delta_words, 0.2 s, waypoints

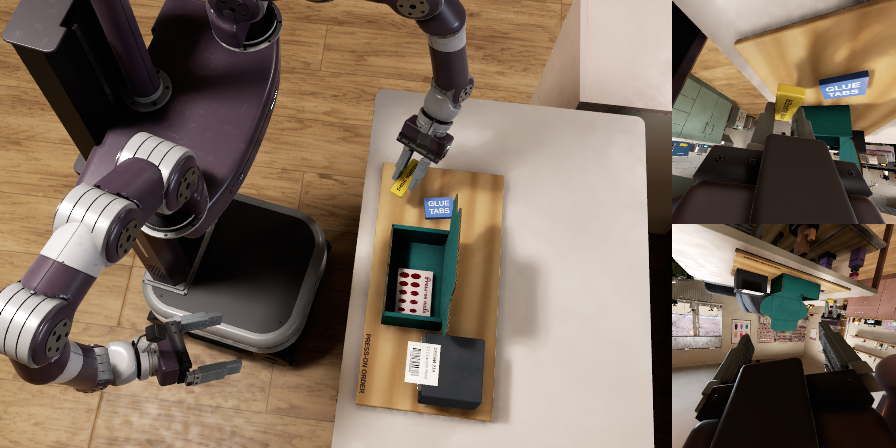R -192 1327 338, 88 37 28, -40 28 87, 94. L 143 1444 709, -34 80 -49, 82 0 -57, 27. Base. Camera 1521, 0 92 39, 100 0 0

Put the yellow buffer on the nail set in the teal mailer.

R tipaway 0 L right 8 up 13 near 4 ccw 10 tipleft 1 close 3 B500500500
